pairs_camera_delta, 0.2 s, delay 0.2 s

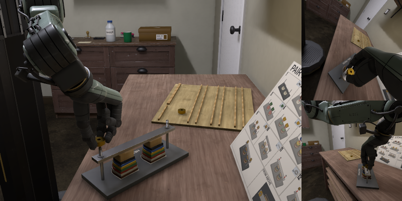R -123 88 688, 2 94 35, 48 -32 82, 21, tips 19 36 148, 30 75 150, 8 77 150, -13 52 68. Base. Camera 452, -2 -94 -35

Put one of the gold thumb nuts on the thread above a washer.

position x=+0 y=+6 z=+4 grip=-15 thumb thumb_x=+1 thumb_y=+11 thumb_z=-3 index index_x=-1 index_y=-5 index_z=-2 middle middle_x=+0 middle_y=-6 middle_z=-2 ring ring_x=+0 ring_y=-1 ring_z=+0 | base forward=+0 left=+0 turn_left=+0.0
